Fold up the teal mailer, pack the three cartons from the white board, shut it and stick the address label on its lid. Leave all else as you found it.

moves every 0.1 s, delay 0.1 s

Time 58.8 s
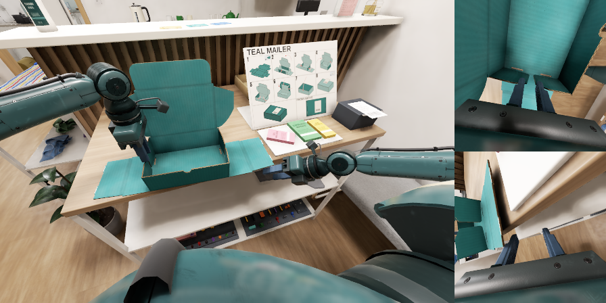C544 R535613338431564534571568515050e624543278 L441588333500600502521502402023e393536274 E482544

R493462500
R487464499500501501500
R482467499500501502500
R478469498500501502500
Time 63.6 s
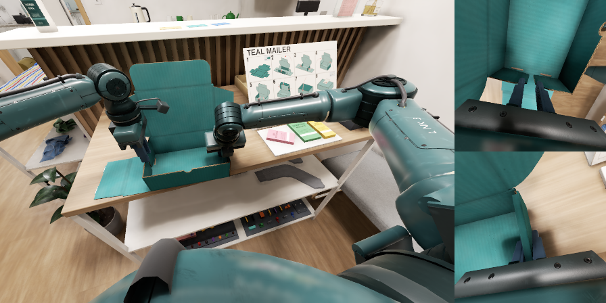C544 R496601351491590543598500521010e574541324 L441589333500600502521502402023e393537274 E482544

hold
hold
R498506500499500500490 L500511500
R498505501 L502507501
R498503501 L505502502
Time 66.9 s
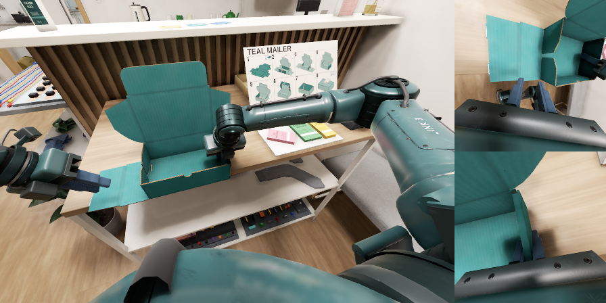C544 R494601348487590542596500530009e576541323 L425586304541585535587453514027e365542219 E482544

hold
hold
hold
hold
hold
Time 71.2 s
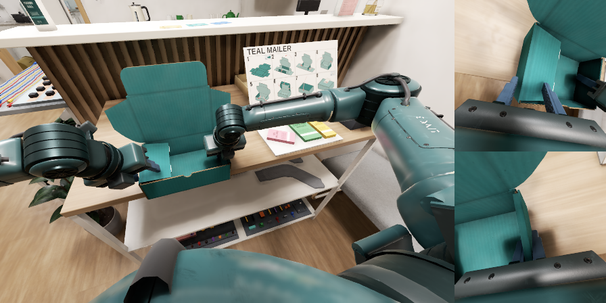C544 R494601347487590542595500530009e575540323 L447588317508587549593475529050e376539254 E482544

L491520511495500515500
L490522513496499511500
L489519515498499506500
L490514518499500502500
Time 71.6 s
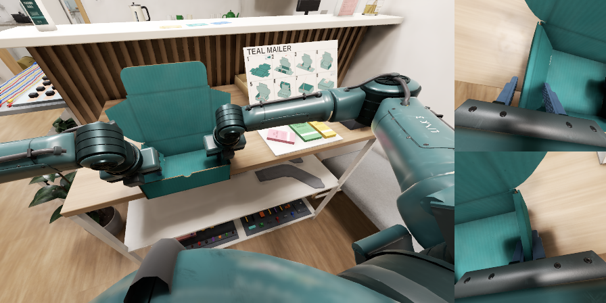C544 R494601347487590542596500529009e575540323 L444596321489590543595498530050e383539264 E482544

L490508521
L491503522e502498503
L494501514
hold
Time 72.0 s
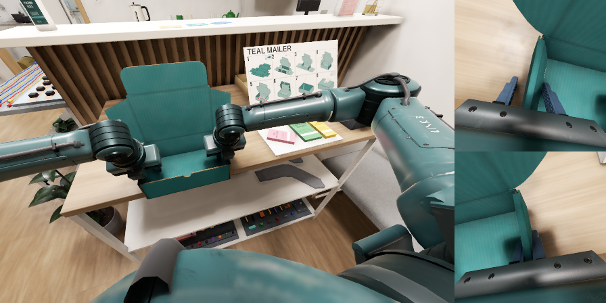C544 R494601347487590542596500529009e575540323 L440600330487590541596500530050e385541266 E482544

L499500501
hold
L499500501500500500460
L499500501500500500460
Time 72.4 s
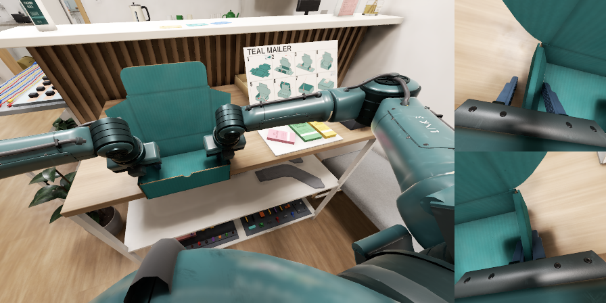C544 R494601347487590542596500529009e575540323 L439600331487590542596500529050e385540266 E482544

L499500501500500501460
L498500501500500501463
hold
L496502500
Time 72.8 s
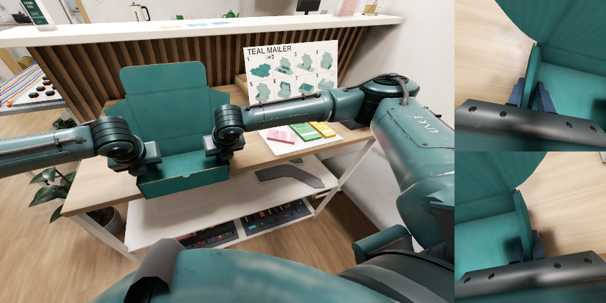C544 R494601347487590542596500529009e575540323 L440599331489590542596498529023e385540266 E482544

R501502501
hold
hold
L501505500500501500497
L501507500
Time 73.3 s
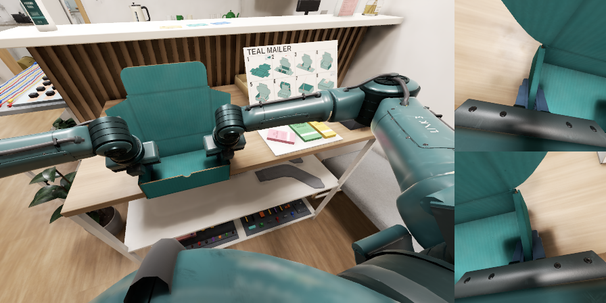C544 R494601347487590542596500529009e575540323 L439599331487590542596500529009e385540266 E482544

L501509500
L501512500500500500507
L501514500
L500514500500500500507
L500512500
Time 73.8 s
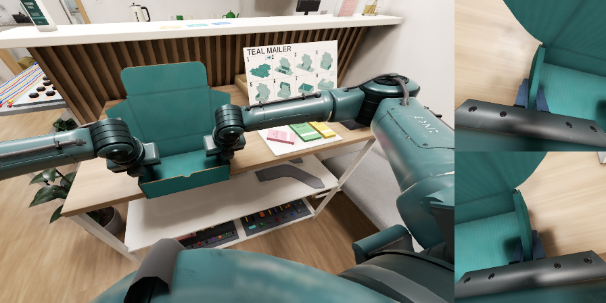C544 R494602347487590542596500529009e575540323 L439600332487590542596500529010e385541266 E482544

hold
hold
hold
R500501500 L501503500499500500490
R499500501 L501500500
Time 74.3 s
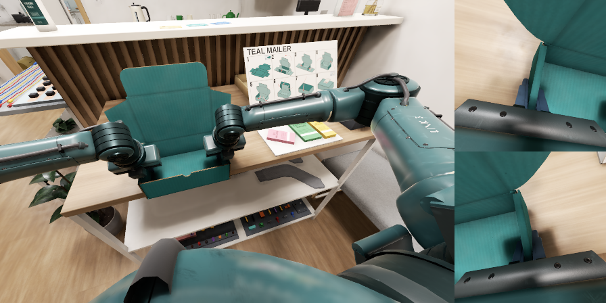C544 R494601347487590542596500529009e575540323 L439602332487589543596500529010e385542266 E482544

R496500505 L498499505
R491500511 L493499510
R488500515500498500500 L490499513
R487500516 L489500515500499500500
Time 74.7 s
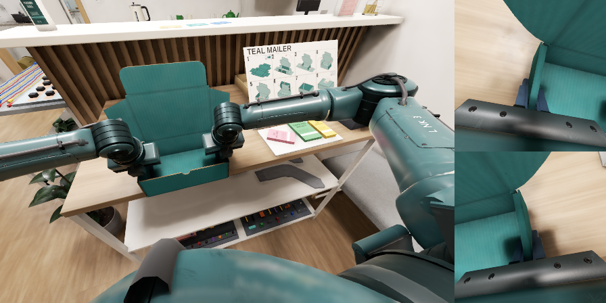C544 R493601349487590542596500530009e574540323 L437601333487590542596500529009e385541266 E482544

R488500515 L490500514
R489500513 L491500512
R493500507 L495500507
R497500502500499500500
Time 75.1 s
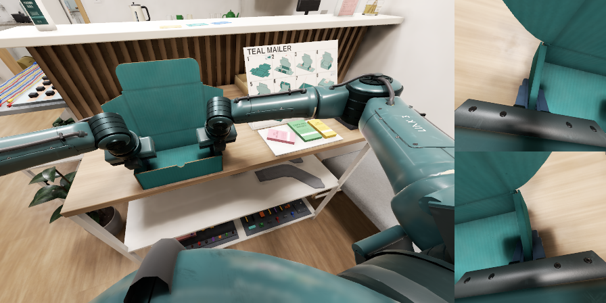C544 R488601356487590542595500531009e569541324 L433601339486590542595500530009e385542266 E482544

hold
hold
R499500500500499500540 L501500500500500499531
R500500500500499500540
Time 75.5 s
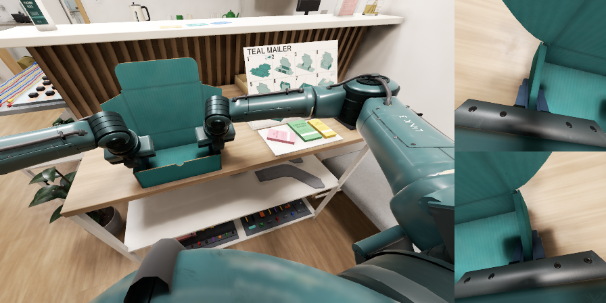C544 R487601356487590542595499531010e568541325 L432601340486590542595500530009e385542266 E482544

R501500500500499500540
R501500500500500500540
R500500500500500500540
R500500500500500500536
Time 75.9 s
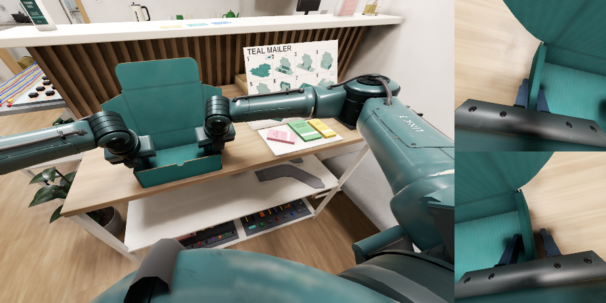C544 R487601356487590542595500532046e568541324 L432601340487590542595500530014e385542266 E482544

hold
hold
hold
hold
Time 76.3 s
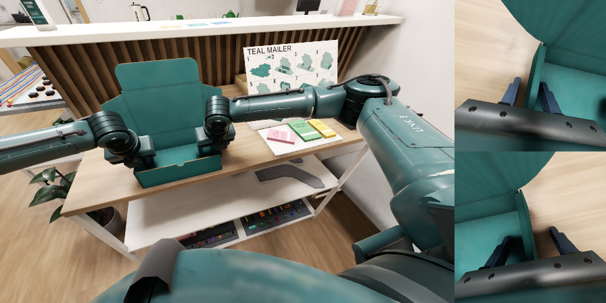C544 R487601356487590541595500532078e568541324 L432601340487590542595500530040e385542266 E482544

hold
L500500500
R500497500 L500496499
R500485499500501500500e501499500 L500477496e498485498
R500472497e502484499 L501456493e498485498
R502466495499501501500 L499446487500501498500e491476488
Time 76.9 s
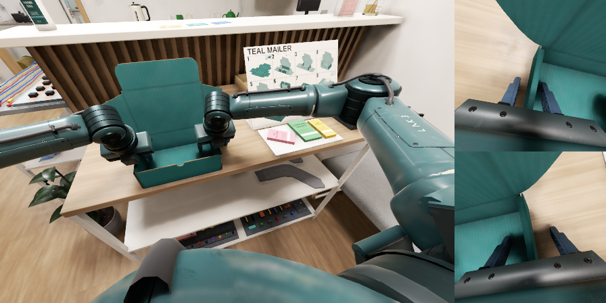C544 R487597356487590541595500531078e569541324 L432595338487590542595500530040e385540265 E482544

R504465495499501501500 L495449484499503495500e487474481
R507467494498501501500 L491456489501508495500
R511470493497500502500 L489468496503514496500
R517473496497497502500 L489476502505518498500
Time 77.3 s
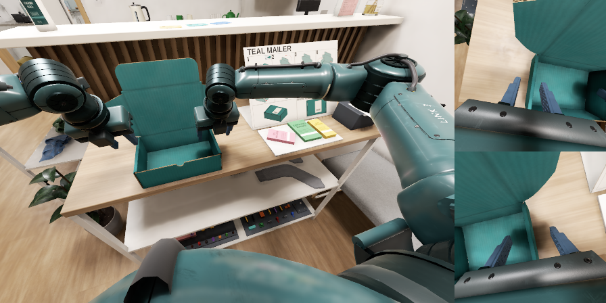C544 R490583353486591540595502530078e571533324 L430575333496590544597494522040e380531258 E482544

R522480498497494501500 L490483504506519498500
R528491504498491499500 L490487506506518498500
R530500508498489498500 L490488507507518499500
R532506510498487498500 L490489507507518499500
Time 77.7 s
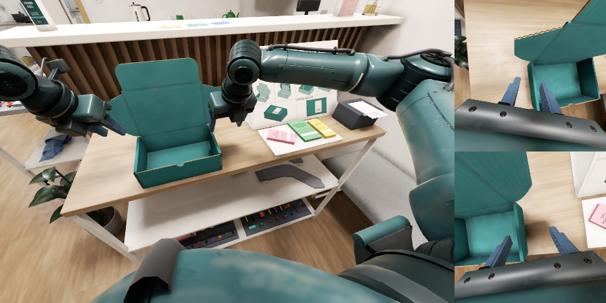C544 R500576353481592535592504540078e582531320 L426567335512586550599490494040e374532250 E482544

R532508510499487498500 L490488506506519499500
R532508510499488498500 L490488506506519499500
R531508510499488498500e522502486 L490489506506518498500
R532508511499487498500 L491489505506518498500e497502493
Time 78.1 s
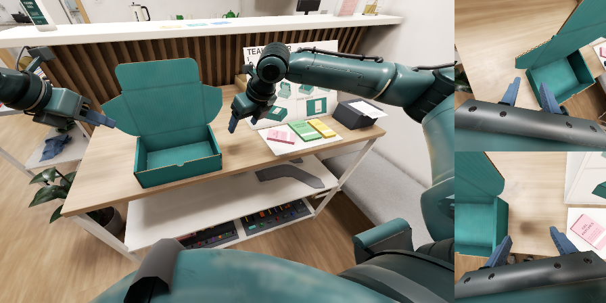C544 R514579358478593529583502556078e593534314 L421562338528580553593490466040e372534245 E482544

R531507510499487498500 L491488505506518499500e499502498
R533508510499487497500 L490487505507519499500e500505501
R532509510499487497500 L490489505506519499500e501507503
R531508510499487498500 L490488505506518499500e502504505
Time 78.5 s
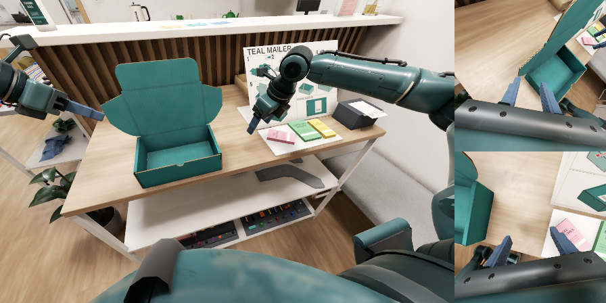C544 R527582362476594523571500571078e602535308 L417557340544575550580492441040e371536244 E482544

R532508510499487498500 L491488505506518499500e504503509
R532508510499487498500 L491489504506518499500e505502511
R532508510499487498500 L491491505506519499500e507503514
R532507511499488498500 L494493507505519499500e510499520
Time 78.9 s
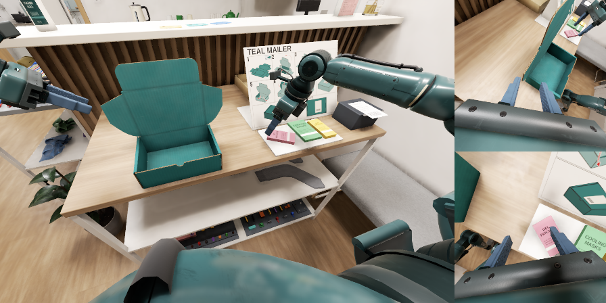C544 R541586366475595517555500583078e607537304 L413552342558569542561497421040e373537247 E482544

R532508510499488497500e504503496 L497498510503519499500e515498526
R532508510499487497500 L499504513502519500500e521499535
R530508509499488498500 L501507514501518501500e525497536
R519503507500492499500 L502504510500511500500
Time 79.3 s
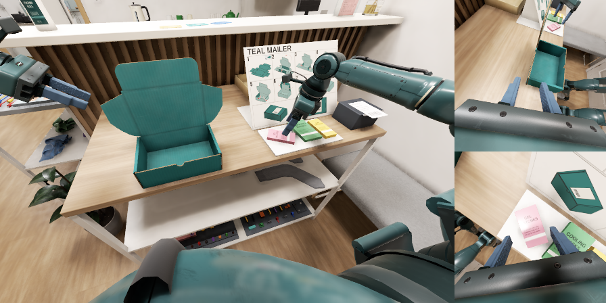C544 R555589370476596510539500592078e609538302 L412552346569567527536500407040e379537258 E482544

L501501503500504500500
hold
hold
R500500500 L500500501
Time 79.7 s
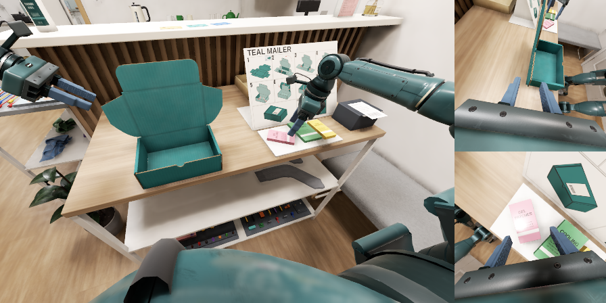C544 R558590371476597509534500594078e609539301 L413553348571567522529500404040e384537264 E482544

hold
R500500499
R500499498
hold
hold
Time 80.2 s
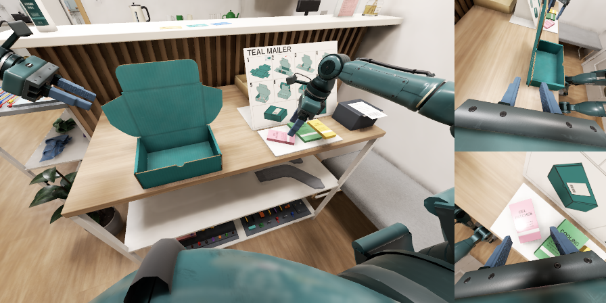C544 R558590371476597509535500594078e609539301 L413553348571567522530500405040e384537264 E482544

hold
R501500501499497500500
R501500502499493500500
R500501501
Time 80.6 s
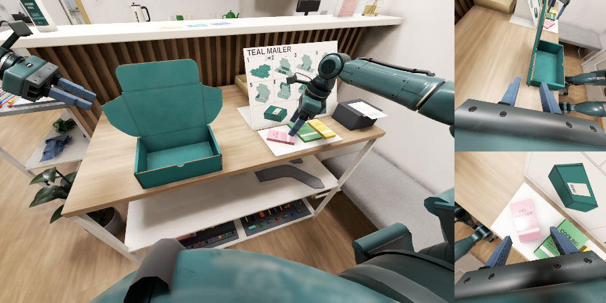C544 R558590371476597508532500595078e609539301 L413553348571567522530500405040e384537264 E482544

hold
hold
hold
R490515500500501500500
R482528499500502500500
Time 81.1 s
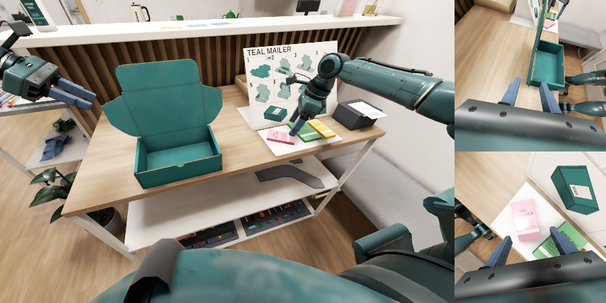C544 R558590371476597507529500596078e608539302 L413553348571567522530500405040e384537264 E482544

R484531499
R492524500
R497514500
hold
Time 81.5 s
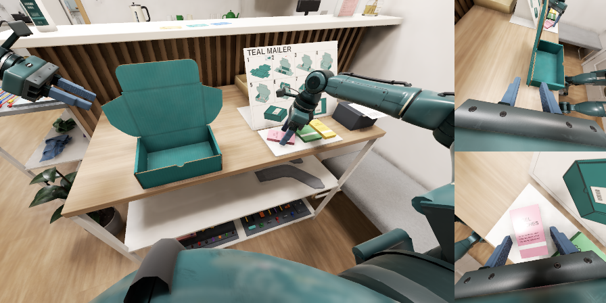C544 R552602371476597507530500595078e606542304 L413553348571567522530500405040e384537264 E482544

hold
hold
R500502500499500501472
R500500500
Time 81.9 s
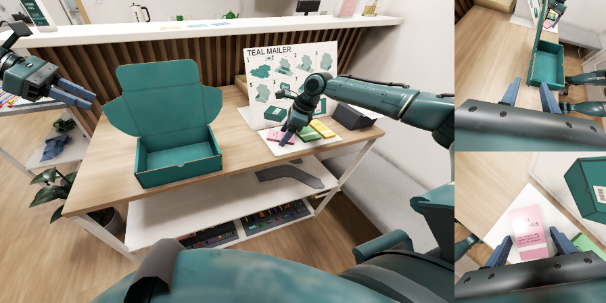C544 R552602371476597509531499595077e606542304 L413553348571567522530500405040e384537265 E482544

R500499499
R499495498
R499481499
R495466499500502500500
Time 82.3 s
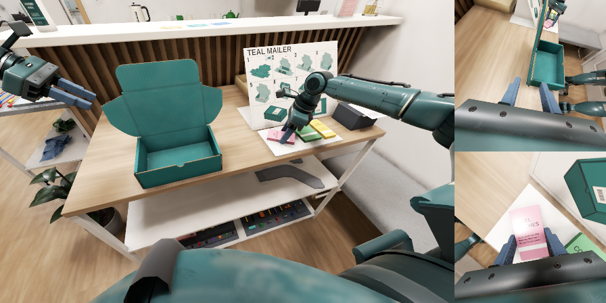C544 R552600371475597507531501595055e606542304 L413553348571567522530500405040e384537264 E482544

R479464493500510500500
R462470486500518500500
R451477481500524499500e487488511
R446481479500526499500e482488515
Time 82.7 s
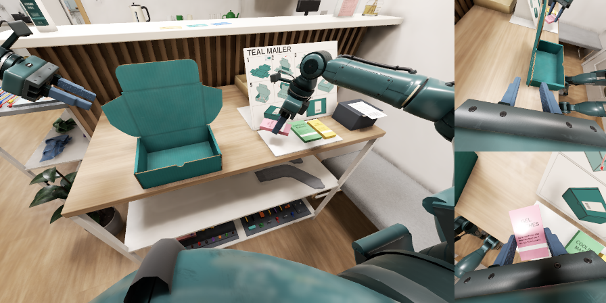C544 R541587367477597512548500588055e605539305 L413553348571567522530500405040e384537264 E482544

R443483479500526500500e475488519
R443485479499525501500e468488522
R442489479499523501500e462488523
R441492479500520500500e455487523
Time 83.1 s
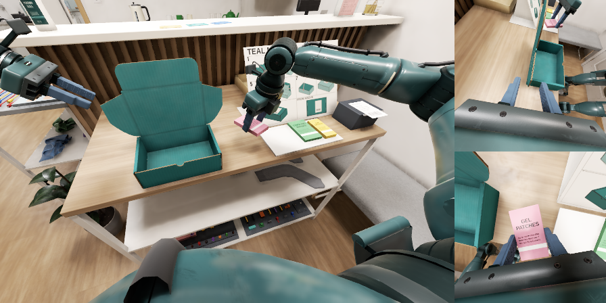C544 R517579358483597520576500564055e595533313 L413553348571567522530500405040e384537265 E482544

R440495479500517500500
R440497480500515500500
R441499480500513501500
R442501481500512501500
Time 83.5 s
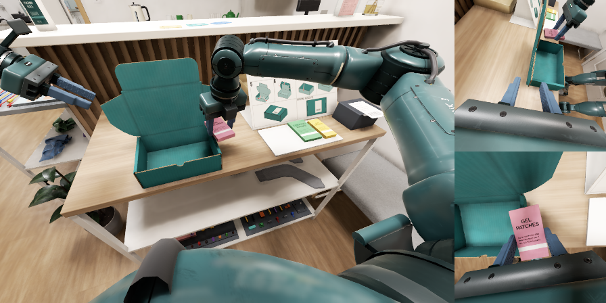C544 R491577350489597523590500544055e574528322 L413553348571567522530500405040e384536265 E482544

R446506485500510500500e446495505
R453510489500509500500
R472508494
R490504498500502501500
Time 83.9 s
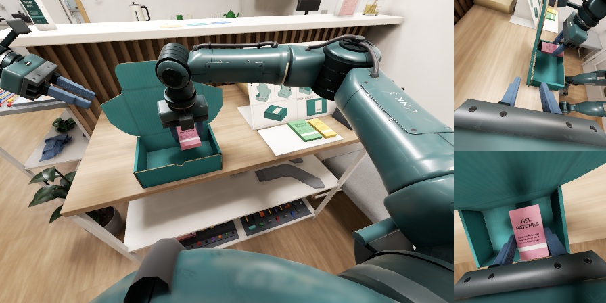C544 R470580344493597524595500530055e551527325 L413552348571567522530500405040e384536265 E482544

hold
hold
R500518500
R501537500
